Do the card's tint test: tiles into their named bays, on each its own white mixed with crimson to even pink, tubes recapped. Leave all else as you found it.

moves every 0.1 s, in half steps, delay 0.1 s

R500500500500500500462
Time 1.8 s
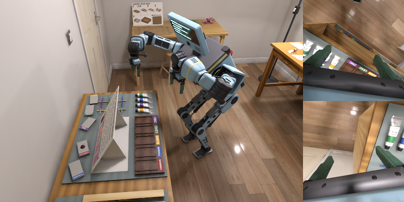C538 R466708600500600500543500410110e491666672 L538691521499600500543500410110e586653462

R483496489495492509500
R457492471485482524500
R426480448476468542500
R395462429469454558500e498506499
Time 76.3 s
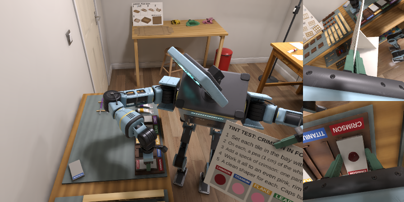C538 R492735407500600500506500400058e444673467 L613651371423563507547550573003e703666403

hold
hold
R500494500
R500466500
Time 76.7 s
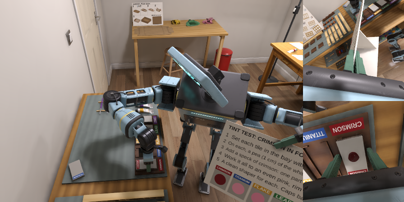C538 R492735407500600500506500400068e444674467 L613651371423563507547550573003e703666403

R498440499500502500505e502470507
R487454499500516500500
R474484501500534500500
R457500500500556500500
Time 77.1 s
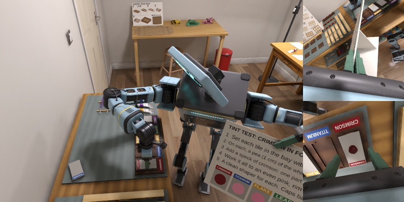C538 R491726407500600500498500400073e444669468 L613651371423563507547550573003e704666403

R443500497500570500500
R439500497502576501500
R441502498500578500500e494498526
R441502498500578500500
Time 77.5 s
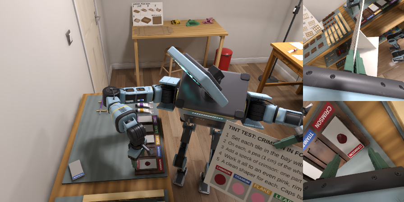C538 R479726406500600501448500414073e442671473 L613651371423563507547550573003e704666403

R439498497500578500500
R441498498500576500500
R441500498500576500500
R439500497499578502500e497502514
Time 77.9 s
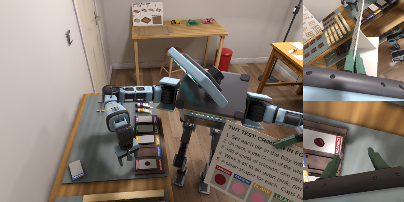C538 R465726406501600500409501458073e440672478 L613651371423563507547550573003e703666403

R439500497499578502500e498500510
R441502498500578500500e498500510
R441502498500578500500e499498508
R439498497499578502500
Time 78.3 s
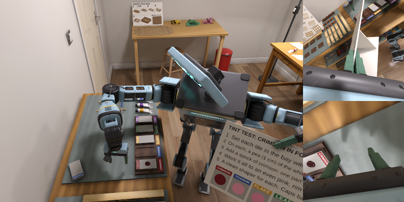C538 R452726405501600500401501516073e440672481 L613651371423563507547550573003e703666403

R441500498500578500500
R441500498500576500500
R441500498500576500500
R439500497499578502500
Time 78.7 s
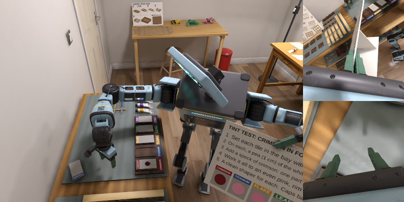C538 R439726405501600500427501568073e440673482 L613651371423563507547550573003e703666403

R439500497501578503500
R441500498502576501500e503494486
R441500498500578500500e503492486
R439500497499578502500
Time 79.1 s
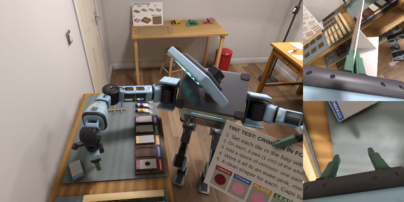C538 R424726404501600500485500599073e440672480 L613651371423563507547550573003e703666403

R439502497499576502500
R439500497500576500500
R438500499500578500500
R441500498500578500500
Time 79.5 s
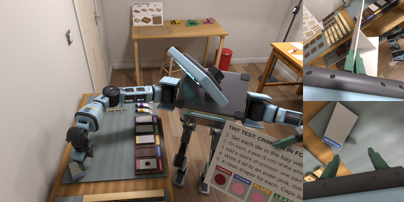C538 R412726404501600500535500594073e441673476 L613651371423563507547550573003e703666403

R441502498500576500500
R442504499501572503500
R449508499501564503500
R466514499499542502500
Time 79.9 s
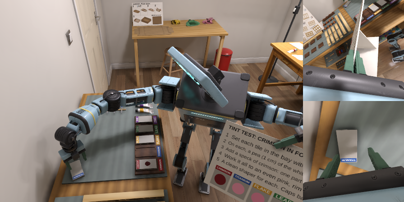C538 R399727404500600500580500560073e443673468 L613651371423563507547550573003e703666403

R483516500500520500500
R494510500500508500500
hold
hold
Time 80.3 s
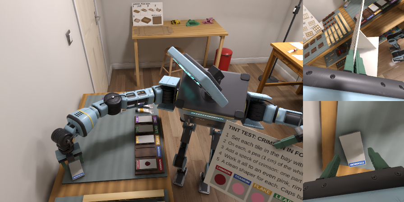C538 R396729404500600500588500547073e445675463 L613651371423563507547550573003e703666403

hold
R499512502
R499524502500498500500
R499532504
R499532504
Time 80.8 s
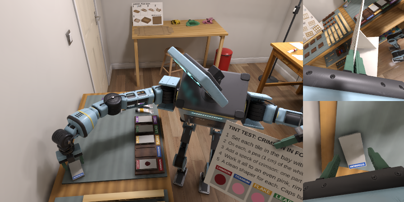C538 R396732404500600500588500548073e444676464 L613651371423563507547550573003e703666403

R499526502
R500516500
R500508500
hold
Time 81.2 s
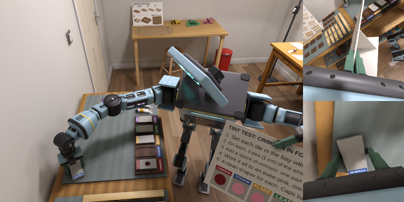C538 R396737404500600500588500548073e444679464 L613651371423563507547550573003e703666403

hold
R500500500500500500495
hold
hold
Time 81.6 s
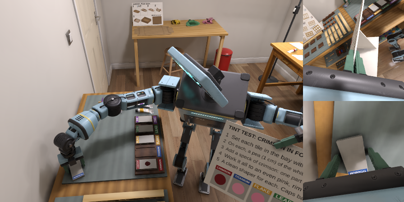C538 R396738404500600500588500548068e444679464 L613651371423563507547550573003e703666403

R500500500500500500495
hold
R500500500500500500495
hold
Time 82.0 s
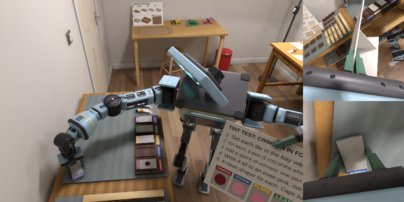C538 R396738404500600500588500548058e444679464 L613651371423563507547550573003e703666403

R500500500500500500495
hold
R500500500500500500495
hold
R500500500500500500504
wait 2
R500482500
R502464501500498500500
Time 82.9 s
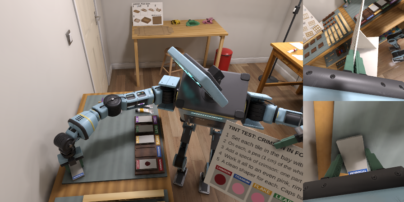C538 R396738404500600500588500548058e444679464 L613651371423563507547550573003e703666403

R506448502500492500500e500472506
R514440503500484500500e498466516
R531456508500462500500e491476539
R546480514500440500500e485484554
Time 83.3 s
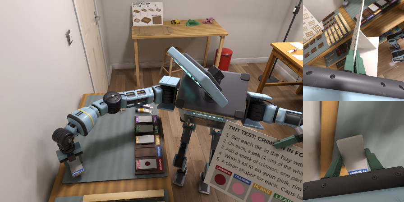C538 R397728405500600500584500554058e444674466 L613651371423563507547550573003e703666403

R556494516500430500500e485494561
R561494515498426499500e486498552
R561496515501424498500
R561498515501424498500
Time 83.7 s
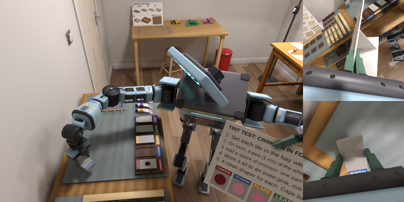C538 R410725408499600500542500591058e440672480 L613651371423563507547550573003e703666403

R561498513500424500500
R561498515500424500500
R561496515501424498500
R561496515501424498500
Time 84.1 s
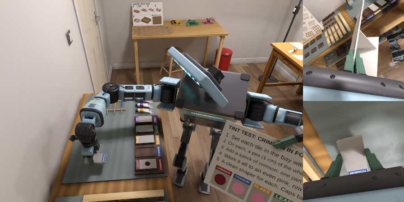C538 R422725411499600500492500600058e439673486 L613651371423563507547550573003e703666403

R561498515501424498500
R561498515501426498500e500496522
R561498515500424500500
R559498515498424499500
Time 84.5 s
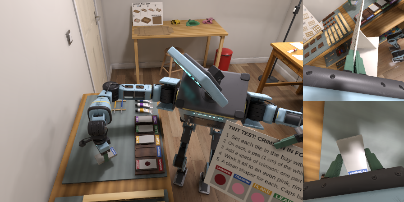C538 R435725414500600500438500579058e438674491 L613651371423563507547550573003e703666403

R561498515501424498500
R561498515501424498500
R561498515500424500500
R560498517500424500500
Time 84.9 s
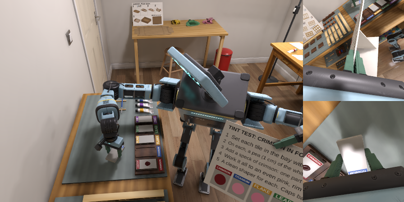C538 R449725417500600500405500532058e438675494 L613651371423563507547550573003e703666403

R561498515500424500500e502492501
R561498515501424498500
R561498515501424498500
R561498515500424500500
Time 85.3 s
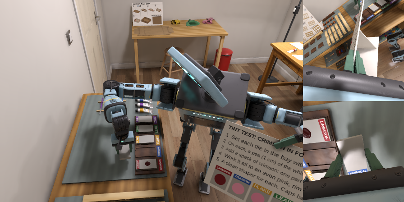C538 R462725421500600500403500475058e438674494 L613651371423563507547550573003e703666403

R561498515500424500500
R561498515500424500500
R561498515502424501500e501490481
R561498515502424501500e502486477
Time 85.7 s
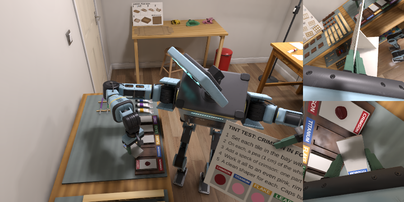C538 R475725424500600500433500426058e438674492 L613651371423563507547550573003e703666403

R561498515500424500500e502490477
R559500515501426498500e502490477
R549506513501438498500
R535514509500454500500
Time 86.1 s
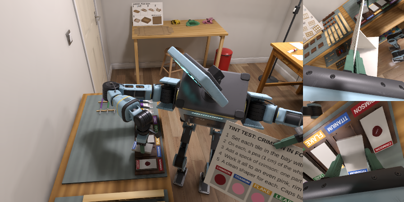C538 R488725427500600500484500401058e439671487 L613651371423563507547550573003e703666403

R519518505500474500500
R507518503
R502512501
hold
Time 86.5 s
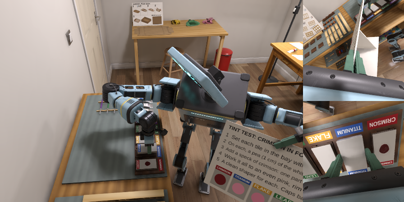C538 R493728428500600500507500400058e439672484 L613651371423563507547550573003e703666403

hold
hold
R492502499494500504500
R484506496486500507500
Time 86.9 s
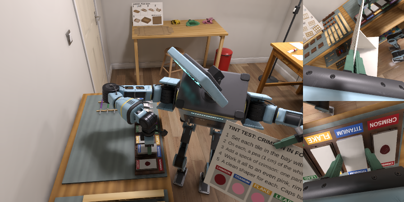C538 R493729428500600500506500400058e439672484 L613651371423563507547550573003e703666403

R484508496486500507500
R490510498489500506500
R494510498
R498510499497500501500
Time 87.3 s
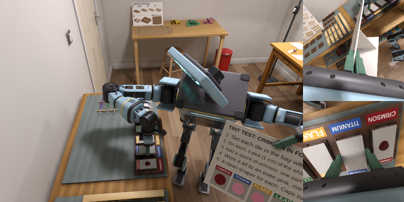C538 R490732427495599490507491401058e439674487 L613651371423563507547550573003e703666403

R499506502
R501502503
R505500504
R506500507
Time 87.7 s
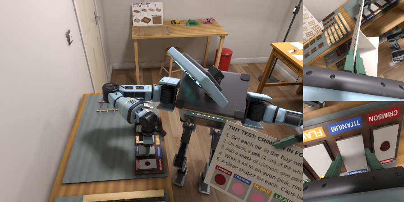C538 R491733428495599490507490401058e439675488 L613651371423563507547550573003e703666403

R503500503505500498500
R500504500511500494500
R498508499514500493500
R498508499513500494500
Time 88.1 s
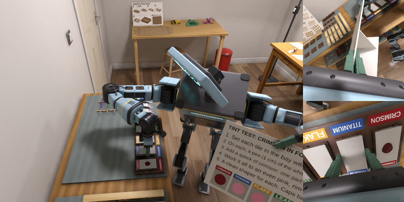C538 R491734428498600495507496400058e439675487 L613651371423563507547550573003e703666403

hold
hold
hold
R500500500500500500510
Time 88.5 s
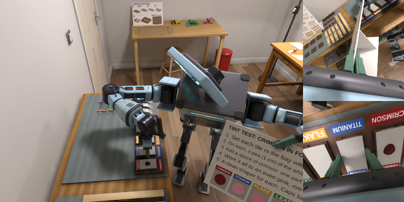C538 R491734428499600500506500400058e439675485 L613651371423563507547550573003e703666403

hold
hold
hold
R500482500e502488501
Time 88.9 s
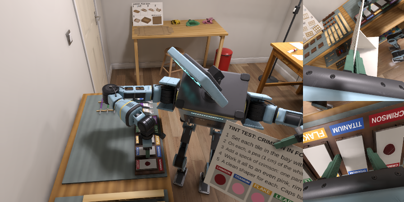C538 R491734428500600500506500400068e439675485 L613651371423563507547550573003e703666403

R500450500e503474503
R500446500
R500472500
R500494500
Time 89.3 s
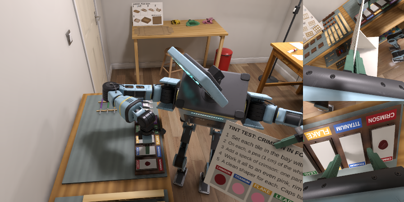C538 R491726428500600500506500400068e439671486 L613651371423563507547550573003e703666403

hold
hold
B499500498
B498500492
R499500502 B497500484
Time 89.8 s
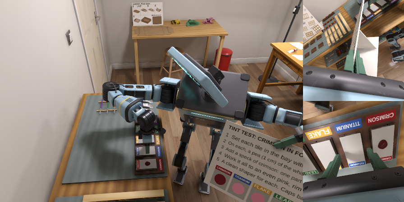C538 R491726428500600500506500400068e439671486 L613651371423563507547550573003e703666403

B495500475
B493500466
B491501458
B489501451
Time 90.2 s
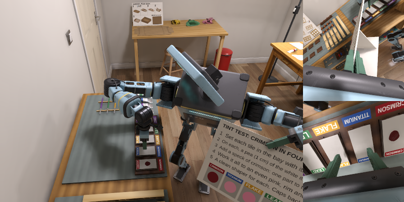C538 R487726437500600500499500400068e440671499 L605651371423563512552550569003e697666397

B487501444
B486501438
B486501432
B485502428
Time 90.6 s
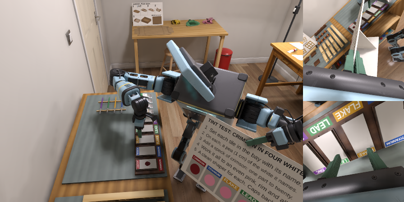C538 R481726460500600500483500402068e444671528 L586651375427563525563550559003e681666385

B484502424
B483502421
B482502420
B482502419
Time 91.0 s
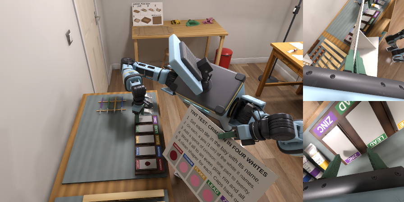C538 R478726492500600500460500408068e459671566 L561651385434563541575550543003e656666373

B483501419
B483501419
B483502421
B483502424
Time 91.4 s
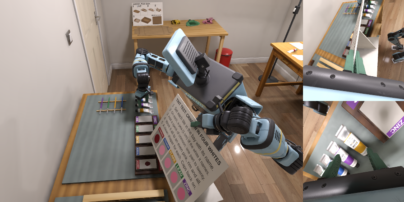C538 R484726526500600500439500421068e483671603 L538651402446563556583550524003e627666367

B484502428
B486501431
B487501436
B488501444
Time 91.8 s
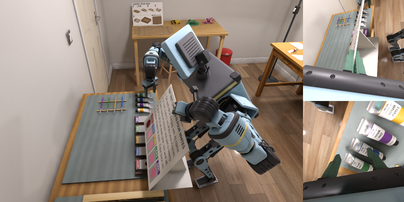C538 R496726555500600500423500436068e513671630 L522651422460563567587550505003e601666368

B489501450
B490501457
B492501464
B494500473
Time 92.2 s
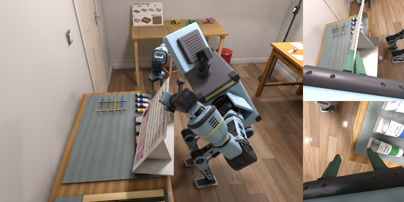C538 R509726572500600500414500449068e537671645 L513651437471563572586550491003e583666372

B496500482
B498500491
hold
hold
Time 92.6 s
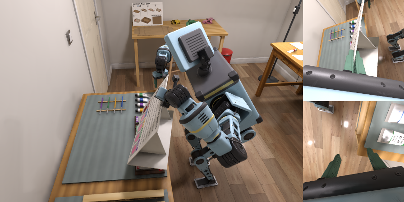C538 R514726579500600500411500454068e546671649 L510651444475563573585550486003e576666374

hold
hold
hold
L479502504500498500500
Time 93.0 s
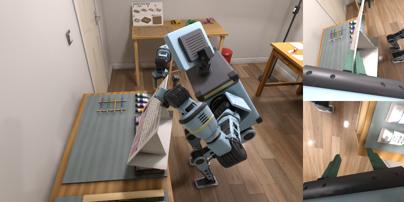C538 R514726579500600500411500454068e546671649 L510651444475563573586550486003e576666374

L456506510500496500500e467502510
L429512517500492503500
L409514520501490501500
L402514521500490500500
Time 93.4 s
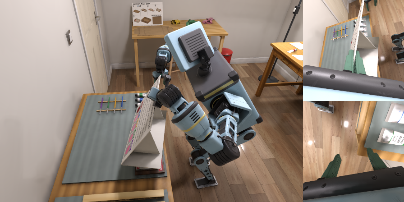C538 R514726579500600500411500454068e546671649 L499653446472563572586550490003e570666376

L402514521500490500500
L401514523500488503500
L401514520500488503500e443484540
L401514520500488500500
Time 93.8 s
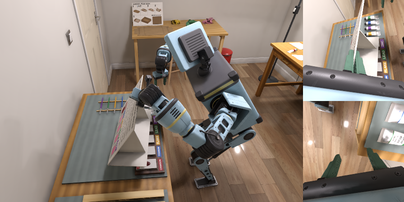C538 R514726579500600500411500454068e546671649 L477656451466563570586550496003e556664383

L402512521500488500500
L402516521499490501500
L409518520500490503500
L431526516501492501500
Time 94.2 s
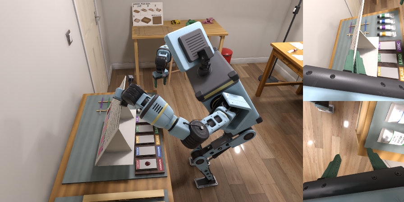C538 R514726579500600500411500454068e546671649 L456660456462564567587550503003e543662394

L458534508500494500500
L480542503
L494548500
L500548497
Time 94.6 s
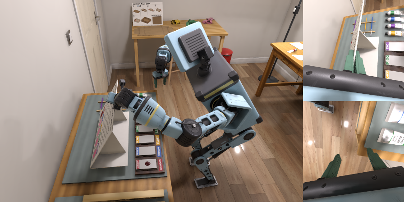C538 R514726579500600500411500454068e546671649 L448668458459563566587549506003e537664399

L501540499
L503528500e507506490
L501520501
L500512500
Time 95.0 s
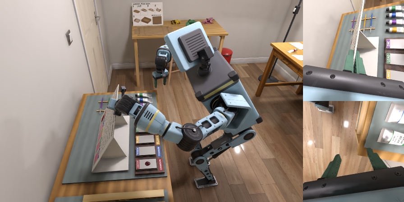C538 R514726579500600500411500454068e546671649 L448677458459563566587549506003e539669396

L501510499
hold
hold
hold
